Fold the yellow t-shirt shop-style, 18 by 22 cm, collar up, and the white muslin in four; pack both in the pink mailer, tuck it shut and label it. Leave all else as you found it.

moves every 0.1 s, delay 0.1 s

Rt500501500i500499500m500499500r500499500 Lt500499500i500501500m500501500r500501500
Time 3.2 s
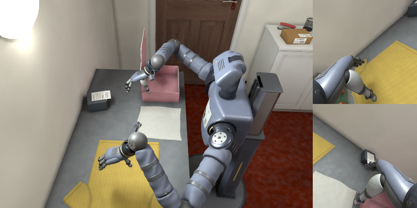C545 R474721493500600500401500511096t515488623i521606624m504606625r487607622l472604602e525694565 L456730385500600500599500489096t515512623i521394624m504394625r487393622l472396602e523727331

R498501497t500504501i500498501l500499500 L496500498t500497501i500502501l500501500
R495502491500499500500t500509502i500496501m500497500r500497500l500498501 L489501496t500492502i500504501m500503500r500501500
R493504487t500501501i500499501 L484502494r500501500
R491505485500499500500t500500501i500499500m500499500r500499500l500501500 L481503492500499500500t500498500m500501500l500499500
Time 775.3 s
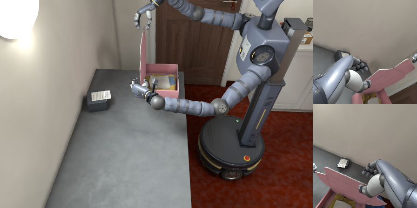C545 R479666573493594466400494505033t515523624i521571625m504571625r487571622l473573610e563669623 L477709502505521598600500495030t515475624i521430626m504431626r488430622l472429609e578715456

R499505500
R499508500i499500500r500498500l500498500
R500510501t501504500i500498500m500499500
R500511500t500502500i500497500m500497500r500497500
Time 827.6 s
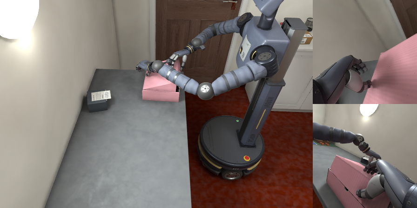C545 R532735568471578445419449472062t515509625i521586626m504587626r488590622l473583609e607721670 L480741564480594528554534423030t515476624i521430625m504431625r488430622l472428610e564711483

Rt499505500i500498500 L504506499
Rt499507500r500499500 L503507500t501502501
Lt502504501
Rt500503500 L501507500t503506501
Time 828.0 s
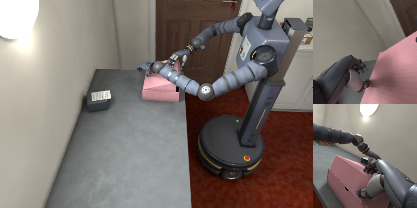C545 R533735568470578445419449471060t515510625i521584626m504587626r488589622l473583609e607721670 L482742563480594528554535424026t513471623i521430625m504431625r488430622l472428610e565712482

Ri500501500
Rt500501500 Lt504508502
Lt505509502
Rt499501500 Lt505510502
L501507501t506511502
Lt506512502
Rt499505500i500499500
R498500500500499501500t499508499i500498500m501498500r500499500 Lt507513502
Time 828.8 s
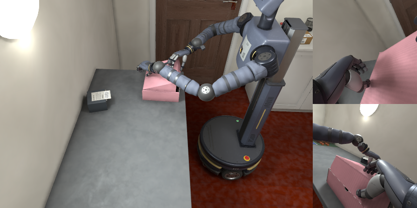C545 R532735568470578445419449471062t515509625i521585626m504586625r488589622l473583609e607721670 L482742563479594528554535424026t513472623i521430625m504431625r488430622l472428610e565712482

R497500500499499502500 Lt507514503
R497501501499499502500i500498500 Lt508514503
R497501501499498502500t499508500i500497500m500496500r500499500l500498500 Lt508515502
R497500501499498503500
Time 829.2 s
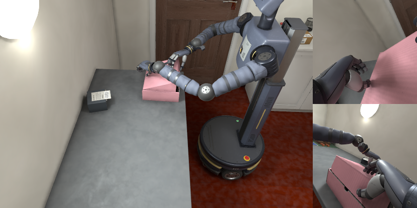C545 R532735568470577444420447471058t515511625i521583626m505586626r488588622l473583609e607721670 L482742564479594528554535423027t513473624i521430625m504431625r488430622l472428610e565712482

R497500501499499503500t499505500i500498500m500497500 Lt509516502
R497501501499499502500t500502500i500501500m500501500l500501500 L502508500t509516502
R497501501500499502500t500500499r500499500
Rt500501500r500497500 L502507500t509517502
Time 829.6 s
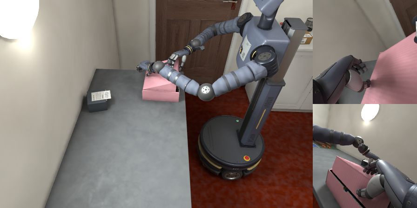C545 R531735568468575442423444470057t516511625i521582626m505584626r488588622l473582609e608721671 L481742564479594528554535423028t514473624i521430625m504431625r488430622l472428610e565712482

R498500500500500501500m500499500r500496500 Lt509517502
Lt509517501
Rt498503500 Lt509517501
Rt498504500 L502508500t509518501
Rt497505500
hold
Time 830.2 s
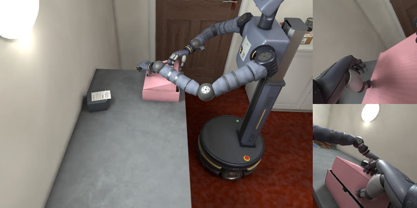C545 R531735568468575442423443469059t517509625i521583626m505584626r488584622l473582609e608722671 L481742564479594528554535423030t516475624i521430625m504431625r488430622l472428610e565712482

R497501500t497506499 L502508500
R496501501t497506499 Lt507517501
R496500501t497506499
R496500501t496506500
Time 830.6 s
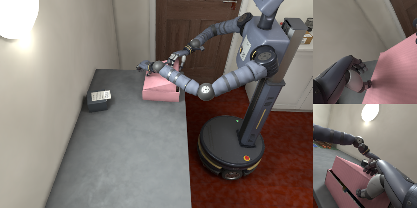C545 R531735568468575442423443469058t517510624i521583626m505584626r488584622l473582609e608722671 L481742564479594528554535423030t516476624i521430625m504431625r488430622l472428610e565712482

R496502500500500501500t496506500
R497503500500500502500
R499504501500500503500t497506500
R499505501 Lt506516502
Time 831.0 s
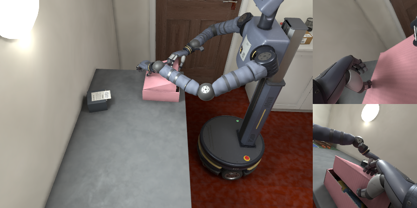C545 R530735568467574442424442469056t516512624i521583626m505584626r488584622l473582609e608722670 L481742564479594528554535423031t516476624i521430625m504431625r488430622l472428610e565712482

R499505500501500502500
R499505500501500503500
R499504500t496503499 L502508499t506516501
R499504500500500502500
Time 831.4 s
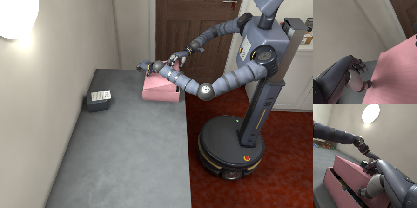C545 R530737568465574442426440469055t516513625i521583626m505584626r488584622l473582609e610724670 L481741564479594528554535424031t516476625i521430625m504431625r488430622l472428610e565712482

R499504500500500502500 Lt505516501
R499504500500500502500t496502500 Lt505515501
R498504500500500502500
R498504500500500502500
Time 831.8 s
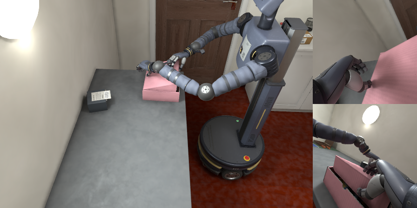C545 R531738568463573442428438469055t515513624i521583626m505584626r488584622l473582609e611726669 L481742564479594528554535423031t516476625i521430625m504431625r488430622l472428610e565712482

Lt504515501
Rt497503500
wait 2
R499501500500500500500t497503500 Lt504514500
R499501500499501498500
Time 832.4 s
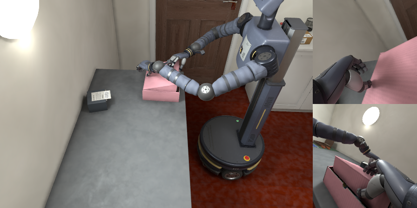C545 R531739568462572442428437469056t515512625i521583626m505584626r488584622l473582609e612727669 L481742564479594528554535424031t516476625i521430625m504431625r488430622l472428610e565712482

R500501500499501496500t497501500i500501500m500501500r500501500l500501500
R501501500500501495500 L502507499t503513501
R501500500502502495500t498499500i500503500m500502500r500503500l500503500
R501500500503502496500t498499500m500502500r500502500l500502500 L502507499
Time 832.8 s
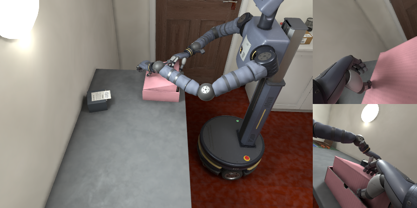C545 R531739568465574442424442471058t515511625i521583626m505585626r488585622l473583609e611726669 L481742564479594528554535424031t516477624i521430625m504431625r488430622l472428610e565712482

R501501500503502496500t498497500i500504500m500504500r500503500 Lt503512502
R502501500502502495500l500502500
R502500500502502495500t497494500i500504500m500505500r500504500l500507499 L501508499t503511502
R503501500503503495500t498494499i500503500m500503500
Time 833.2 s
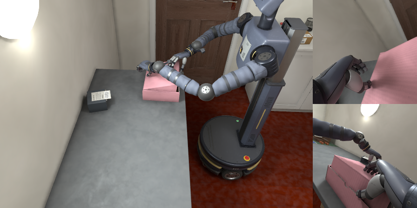C545 R532739568469578446419448471066t514507625i521587626m505589626r488589622l473587609e609725669 L482742564479594528554535424031t515476624i521430625m504431625r488430622l472428610e565712482

R503502499503503495500t501495500i500504500m500503500r500504500l500505498
R503502499503503495500t502498500e494497499 Lt503511501
R503503499503502496500t502499500m499499500 L501508500
R502505499503502497500r499500500l499503499
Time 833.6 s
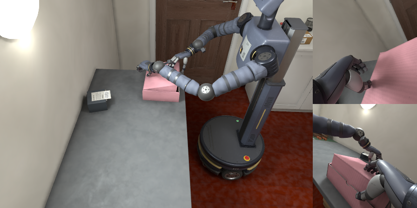C545 R534740568472583451415455473076t514502625i521592626m505594626r488594622l473590609e607724668 L481742564479594528554535424031t516476624i521430625m504431625r488430622l472428610e565712482

R502505498502502497500r499499500 Lt502510501
R502505498502501498500r500499500
R502505499502501498500t500503500m500499500r500494500l500498501
R501506500503501498500t501508501i500497500m500498500l500497501 Lt502509501
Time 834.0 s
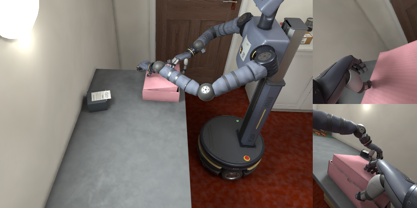C545 R535742568474585455413459473076t515502624i521592626m504594626r487593621l473593608e606724667 L482742564480594528554535423031t516477624i521430625m504431625r488430622l472428610e565712482

R501506499503501498500r500499500 L501507499
R501505499502501498500t500498500i500501500r500501500l500503499 L501507499
R501505499502501498500i500502500 Lt502508501
R501506499502501498500
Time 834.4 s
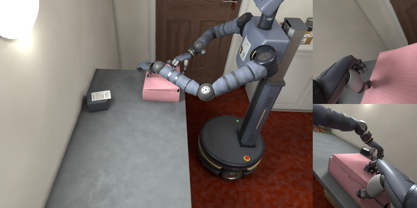C545 R536744567475587458411462473071t515506625i521591626m504593625r487592621l473592608e605725666 L482742564480594528554535423031t516477624i521430625m504431625r488430622l472428610e565712482

R500505499502500498500m501498500 L501507499
R500505500502500498500
R500505500502500498500t500499500 Lt502507502
R501506500502500497500
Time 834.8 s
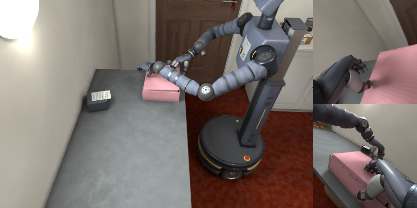C545 R536746567477589461410465473074t515503625i521592626m504593625r487593621l473594608e604725665 L482743564480594528554535423031t515476624i521430625m504431625r488430622l472428610e565712482

R500505499m500498500r500499500 L501506500
R500505499501501498500 L501507500t501507501
R500504500m500498500
R500503500501500499500
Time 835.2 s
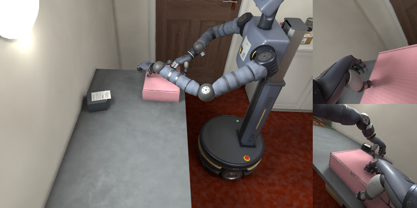C545 R537748567479591463409468473075t515502625i521592626m505592625r487593621l473594608e603726664 L482743564480594528554535423030t515476625i521430625m504431625r488430622l472428610e565712482

Rm499498500
R499501500
Rm499498500r500499501 L501507500
hold
R499502500m500498500 Lt502508500
Rm500498500
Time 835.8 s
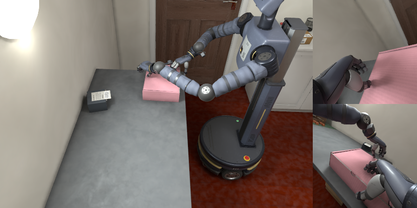C545 R537748567479591464409468472074t515502625i521592626m504591625r487592622l473594608e603726664 L482743564480594528554535423030t514475625i521430625m504431625r488430622l472428610e565712482

R499503500m500499500 L500507499
R499503500r500499500 Lt502508501
hold
R499503500m500501500 L500507500
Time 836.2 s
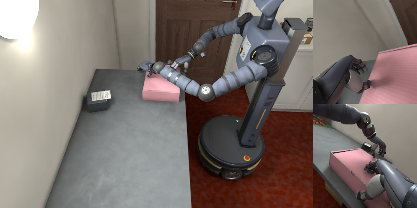C545 R537749567479591464409468472074t515502625i521592626m504590625r488592622l473594608e603726664 L482743564480594528554535423030t514475624i521430625m504431625r488430622l472428610e565713482

hold
hold
R499503500r500499500
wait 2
R499497501t500501500m500499500l500499500 L500500498500499500500t503508502
R498491502501499499500t500506500i500497500m500498500 L498492495500498500500
R498486503501498499500t501512500i500494500m500496500 L496487491501496502500
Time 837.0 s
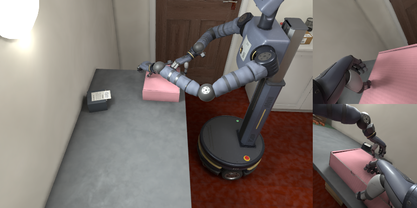C545 R537748568479591464409468472074t515502625i521592626m504591625r488592622l473593608e603726664 L482743563480594528555534424031t515477624i521430625m504431625r488430622l472428610e565713482

R498485504501497500500t501511500i500494500m500496500r500498500l499499501 L495484488502493504500t499498500
R498485506502496500500t500497500i500500499m500500501 L494487485503491504500t498494499
R497485508503495500500t499495500i500501500m500499501r500497500l500497501 L491491483503490505500t498494499
R496486509504494499500i500501500m500499500 L490495481503489505500t499496499
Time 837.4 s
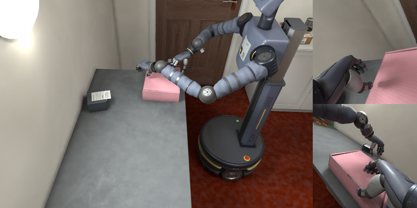C545 R536742569481592465410469468060t516512625i521586625m504587625r488590622l472592608e601721666 L480737558473592528560539430034t516480625i521430625m504431625r488430622l472428610e566712477

R495488511505493499500t500501499i500497500m500497499r500497500l500496501 L490496480503489506500
R495488512505492500500t500503500m500500499r500497500 L489495479503488506500
R494488513505492500500t500501500i500497500m500497500l500496500e497477511 L490496479503488506500
R494489514505492499500t500502500m500499500r500496500l500497500 L490497478503488506500
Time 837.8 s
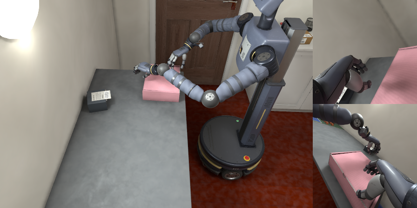C545 R534737574485594470414473457062t515509624i521585625m504586625r488587622l472588609e599713670 L475735550461588526568547443030t515476624i521430625m504431625r488430622l472428610e570715472

R494490515505492499500t500507500i500496500m500497500r500494500l500496500 L489499478503487506500
R494490514505491500500t500504500i500496500m500495500 L488500479503487506500
R494490514506491500500t500501500i500499500m500499500r500495500l500496500 L489501479503487506500m500499500r500499500
R494491514505491499500t500506499i500496500m500497500l500497500 L489502478503487506500
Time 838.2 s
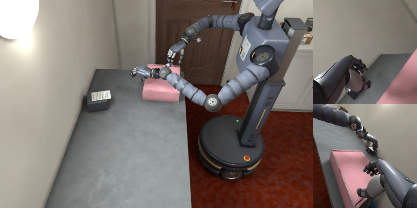C545 R531732581489596476420477444054t515513625i521581625m504583625r488581622l473583609e598704674 L470734540449583521572555459030t515476624i521430625m504431625r488430622l472428610e574721471

R494492514505491499500t500504500i500495500m500495500r500496500l500496500 L489503479503488506500
R494492513505492500500t500504500m500495500l500497500 L489504480502488506500
R495493513505492500500t500503500i500495500m500495500r500496500l500496500 L489505480502488506500
R495493513505492500500t500499500i500499500m500499500l500497500 L490506481502488506500
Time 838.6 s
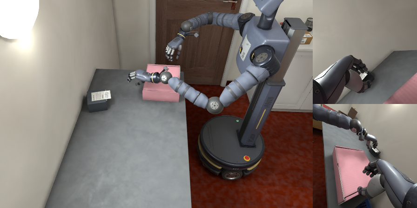C545 R528728587493598482429482432045t515517624i521577625m504578625r488577622l473579609e597699675 L464735530438577514573563475031t515476624i521430625m504430625r488429622l472428610e578729475

R494494513505492500500t500504500i500498500m500499500r500496500l500496500 L490506482503488506500t500501500i500499500l500499500e508515517
R495495512505493499500t500502500i500497500m500497500l500498500 L491507482503489505500e507513518
R495495511505493499500t500504500i500495500m500495500r500496500l500496500 L491507483502490505500e507512520
R495496511505493500500t500504500 L491507484501490505500
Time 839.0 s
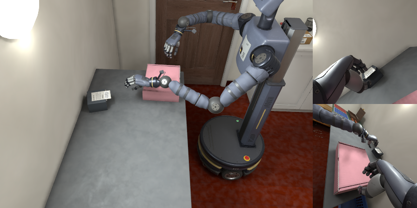C545 R526726593495599489437488423039t515520624i521574625m504575625r488572622l473575609e595696675 L460737521430571506571570491032t515476624i521430625m504430625r488429622l472427610e582736482

R496498510504494500500t500501500i500499500m499500500 L493506486501492504500
R498498506t500506499i500497500m500499500 L496504492501495502500
R500499501501499500500t500502500i500499500m500498500
Rt500505499i500497499
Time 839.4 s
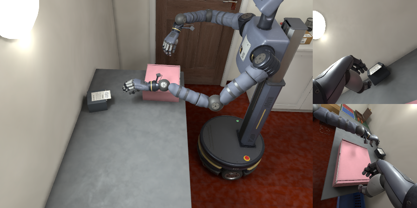C545 R525725597496600494444493418033t515523624i521570625m504572625r488570622l473572609e594694675 L456740516426567500567574500032t515477624i521429625m504430625r488429622l472427610e583739490

Rt500499500i500501500
B501500500
B510500501
B524500501
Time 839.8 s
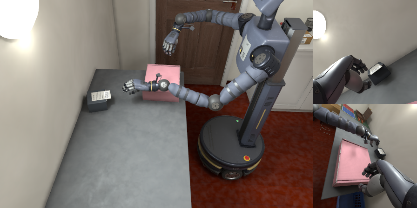C545 R525725597496600495444493417029t515525624i521569625m504570625r488570622l473572609e594694674 L456740515426567499567574501032t515477624i521429625m504430625r488429622l472427610e583739490

L497502500500500500500 B536500500
L495505500 B537500500
B528500500
hold
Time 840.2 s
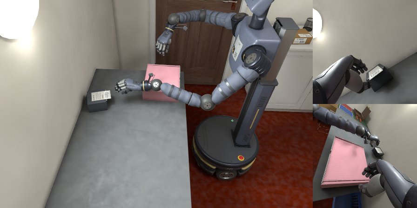C545 R511725597496600495444493417030t515525624i521569625m504570625r488570622l473572609e581694675 L443740516426567499567574501032t515477624i521429625m504430625r488429622l472427610e570739491

hold
hold
hold
hold
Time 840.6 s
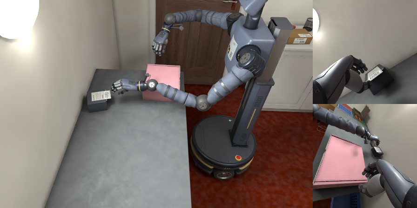C545 R509725597496600495444493417030t515525624i521569625m504570625r488570622l473572609e578694676 L441739516426567499567574501032t515477624i521429625m504430625r488429622l472427610e568740491

hold
hold
hold
hold
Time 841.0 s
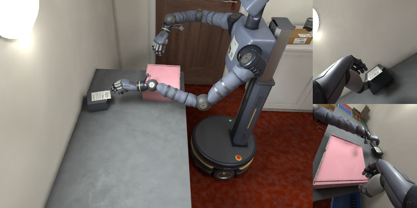C545 R508725598496600495444493417030t515525624i521569625m504570625r488570622l473572609e578694675 L440741516426567499567574501032t515477624i521429625m504430625r488429622l472427610e568739491

hold
L495504500500500501500
L492506500500500502500
L493505500500501503500
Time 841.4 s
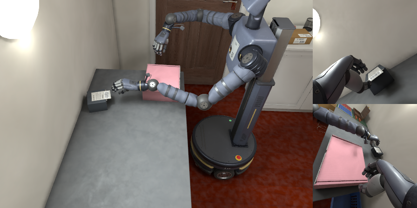C545 R508725597496600495444493417030t515525624i521569625m504570625r488570622l473572609e578694675 L440740516425567499567575501032t515477624i521429625m504430625r488429622l472427610e567739492

L493504501500501503500
L491505500500500503500
L490506501500500503500
L491507500
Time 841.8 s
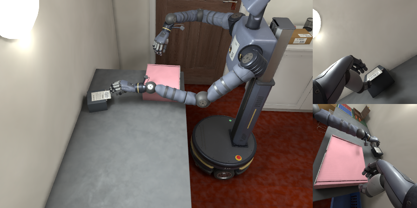C545 R509725597496600495444493417030t515525624i521569625m504570625r488570622l473572609e578694675 L436742516423563500563577500032t515477624i521429625m504430625r488429622l472427610e566738497

L491507500500500501500
L491506500500500501500
L491505500
L491505499
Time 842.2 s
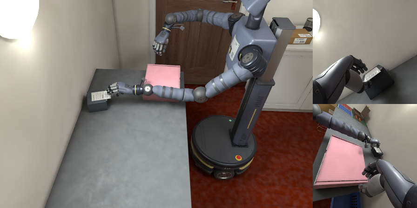C545 R509725597496600495444493417030t515525624i521569625m504570625r488570622l473572609e578694675 L432745516421562500562579500032t515477624i521429625m504430625r488429622l472427610e563735504

L491505500
L492506500
L494505502
L497503501500500500500
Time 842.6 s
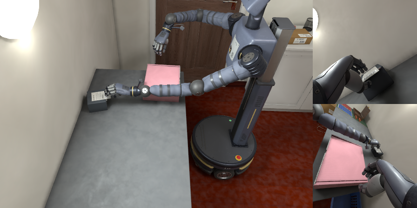C545 R508725597496600495444493417030t515525624i521569625m504570625r488570622l473572609e578694675 L428748516421561500561579500032t515477624i521429625m504430625r488429622l472427610e559729513

L499501500
hold
hold
L500500500t500497500i500503500m500502500r500502500l500502500
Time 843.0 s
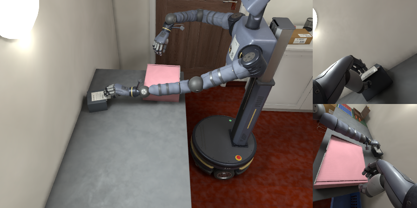C545 R508725597496600495444493417030t515525624i521569625m504570625r488570622l473572609e578694675 L427748517421561500561579500032t515477624i521429625m504430625r488429622l472427610e558727516

L499501500t500496500i500502500m500501500r500505500l500505500
Lt500497500i500503500m500503500r500503500l500503500
L499501499t500497500m500501500r500503500l501503500
Lt501491498i500505499m500503499r500502500
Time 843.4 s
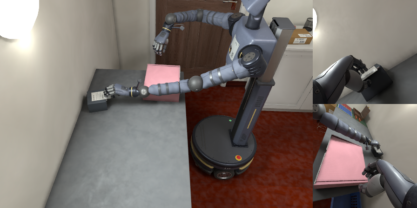C545 R508725597496600495444493417030t515525624i521569625m504570625r488570622l473572609e578694675 L427749517421561500561579500027t515474624i521432625m504431625r488433622l472431610e557726516

Lt500496500i500505500m500505500r500505500l500505500
Lt499497500
Lm500504500
Lt500497499i500502499m500500499e500502496
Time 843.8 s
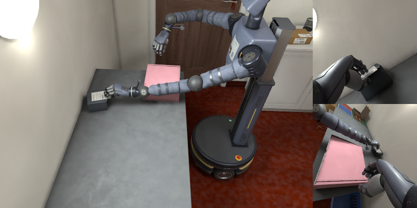C545 R508725597496600495444493417030t515525624i521569625m504570625r488570622l473572609e578694675 L426749516421561500561579500017t515468624i521437625m504436625r488437622l472435610e557726516

Lt500500501i500501500m500501500
L500501500t501496499i500503499
Lt501491498i500505499m500503500
Lt500501500i500499500m500501500
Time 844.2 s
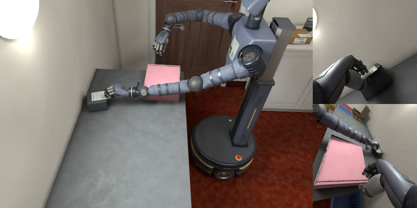C545 R508725597496600495444493417030t515525624i521569625m504570625r488570622l473572609e578694675 L426749516421562500562579500014t515467624i521439625m504438625r488438622l472436610e557726515

hold
Lt499503501i500498501r500503500l500503500
Lt501493498i500503499m500501499
Lt500501500i500499500m499500500r500502500
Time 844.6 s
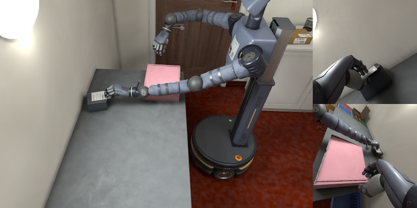C545 R508725597496600495444493417030t515525624i521569625m504570625r488570622l473572609e578694675 L426749516421562500562579500013t515466624i521438625m504439625r488439622l472436610e557726515

Lt500496499i500502500m500502500
Lt501492497i500504499m500503499
Lt501486496i500507498m500504499
Lt500505502i500498501m500499501
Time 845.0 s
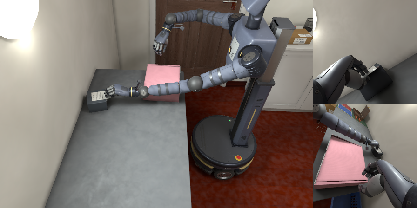C545 R508725597496600495444493417030t515525624i521569625m504570625r488570622l473572609e578694675 L426749516421562500562579500005t516461622i521441625m504441624r488441622l472439610e557726515

Lt500501501i500501500m500500501r500504500l500504500
Lt500495498i500505498m500502499
Lt499505501i500500501m500501500r500499500l501499500
Li500497501m500504500r500505500l501505500
